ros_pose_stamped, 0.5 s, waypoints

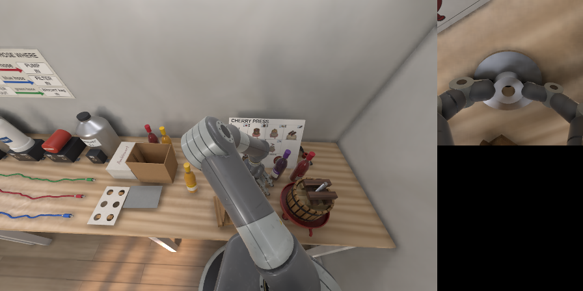R 496 151 12, -1 -4 -100, -25 -97 4, 30, tips 0 -30 157, 30 114 166, 0 23 159, -30 117 164. Base. Camera 13 182 841, 61 21 -76, 32 -95 0
pose: {position: {x: 0.4956, y: 0.1512, z: 0.0115}, orientation: {x: 0.992, y: -0.127, z: -0.002, w: 0.021}}
gripper: {position: 0.0297}
thumb: {thumb_x: 0.0000, thumb_y: -0.0297, thumb_z: 0.1567}
index: {index_x: 0.0303, index_y: 0.1144, index_z: 0.1655}
middle: {middle_x: 0.0000, middle_y: 0.0233, middle_z: 0.1593}
ring: {ring_x: -0.0303, ring_y: 0.1166, ring_z: 0.1638}
base: {forward: 0.0000, left: 0.0000, turn_left: 0.000}

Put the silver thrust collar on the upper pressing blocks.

pose: {position: {x: 0.4954, y: 0.1523, z: 0.0249}, orientation: {x: 0.992, y: -0.127, z: -0.001, w: 0.022}}
gripper: {position: 0.0147}
thumb: {thumb_x: 0.0000, thumb_y: -0.0183, thumb_z: 0.1522}
index: {index_x: 0.0303, index_y: 0.1010, index_z: 0.1734}
middle: {middle_x: 0.0000, middle_y: 0.0026, middle_z: 0.1488}
ring: {ring_x: -0.0303, ring_y: 0.1035, ring_z: 0.1726}
base: {forward: 0.0004, left: 0.0000, turn_left: 0.001}
